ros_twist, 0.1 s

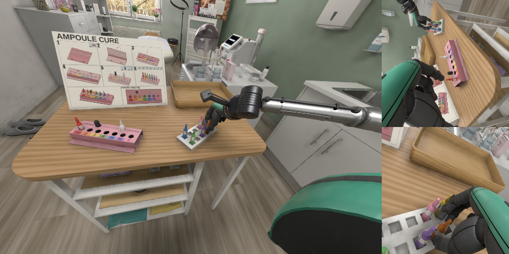R 485 -338 877, 17 11 -98, 86 -50 9, 25, tips 15 27 125, 24 66 125, 6 66 125, -10 40 66, -21 39 60. L 539 314 1008, 59 -21 -78, 32 95 -1, 61, tips 15 5 124, 15 -99 126, 6 -44 74, -10 -40 66, -21 -39 60. Base. Head -30 28. Camera 188 -45 1199, 63 -44 -65, -48 -87 12

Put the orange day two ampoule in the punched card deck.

right_twist: {linear: {x: 0.000, y: -0.007, z: -0.005}, angular: {x: 0.00, y: 0.00, z: 0.00}}
right_gripper: {position: 0.025}
right_thumb: {thumb_x: 0.000, thumb_y: 0.000, thumb_z: 0.000}
right_index: {index_x: 0.000, index_y: 0.000, index_z: 0.000}
right_middle: {middle_x: 0.000, middle_y: 0.000, middle_z: 0.000}
right_ring: {ring_x: 0.000, ring_y: 0.000, ring_z: 0.000}
right_little: {little_x: 0.000, little_y: 0.000, little_z: 0.000}
left_twist: {linear: {x: 0.000, y: 0.000, z: 0.000}, angular: {x: 0.00, y: 0.00, z: 0.00}}
left_gripper: {position: 0.061}
left_thumb: {thumb_x: 0.000, thumb_y: 0.000, thumb_z: 0.000}
left_index: {index_x: 0.000, index_y: 0.000, index_z: 0.000}
left_middle: {middle_x: 0.000, middle_y: 0.000, middle_z: 0.000}
left_ring: {ring_x: 0.000, ring_y: 0.000, ring_z: 0.000}
left_little: {little_x: 0.000, little_y: 0.000, little_z: 0.000}
cmd_vel: {linear: {x: 0.000, y: 0.000}, angular: {z: 0.00}}
head: {pan: 0.00, tilt: 0.00}
